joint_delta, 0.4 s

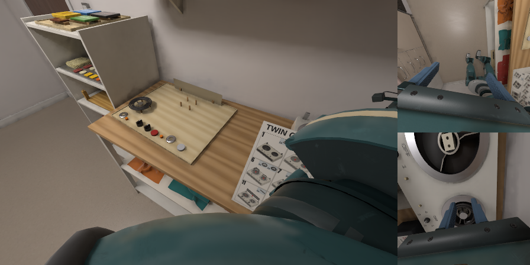R joints 79 113 -103 48 -70 76 -96, 43 -799 150, 1 1 -100, 46 -89 0, 35. L joints -4 133 35 104 139 -101 34, 326 295 494, 0 0 -100, 0 -100 0, 110. Torso joints 496. Base. Head -34 46. Camera 94 -46 565, 58 -39 -71, -56 -83 0

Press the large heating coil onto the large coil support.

R501500498498501500498500 L503499500502502499502500 B587540550 E500500
